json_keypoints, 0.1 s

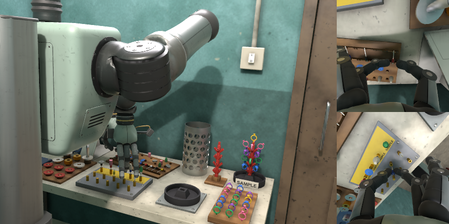R 353 -38 77, -7 -6 -100, -76 -64 10, 2, tips 0 -11 145, 23 79 145, 0 9 147, -23 78 145. L 543 121 44, -1 -5 -100, 18 98 -5, 12, tips 0 16 129, 23 -101 131, 0 -14 131, -23 -101 131. Base. Camera -531 -540 500, 91 36 -22, 38 -92 5
{"right": {"points": [361.4, -30.9, 196.7, 361.0, -31.2, 76.2, 344.2, -45.5, 78.4], "thumb": [0.0, -11.0, 145.1], "index": [23.0, 78.6, 144.6], "middle": [0.0, 8.9, 146.7], "ring": [-23.0, 78.2, 144.8]}, "left": {"points": [544.4, 126.5, 163.8, 546.1, 136.4, 43.2, 540.3, 105.0, 44.8], "thumb": [0.0, 16.0, 128.9], "index": [23.0, -100.9, 130.7], "middle": [0.0, -13.6, 130.6], "ring": [-23.0, -100.8, 130.9]}, "base": [0.0, 0.0, 0.000]}

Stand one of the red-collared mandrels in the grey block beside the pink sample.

{"right": {"points": [361.4, -30.6, 196.9, 360.3, -31.5, 76.5, 345.1, -44.4, 78.4], "thumb": [0.0, -2.1, 141.4], "index": [23.0, 78.4, 144.6], "middle": [0.0, -3.8, 141.0], "ring": [-23.0, 78.7, 144.6]}, "left": {"points": [543.6, 126.9, 152.9, 545.1, 137.0, 32.3, 539.5, 105.2, 33.9], "thumb": [0.0, 15.9, 128.8], "index": [23.0, -103.2, 128.4], "middle": [0.0, -13.5, 130.7], "ring": [-23.0, -102.6, 129.0]}, "base": [0.0, -0.1, 0.000]}
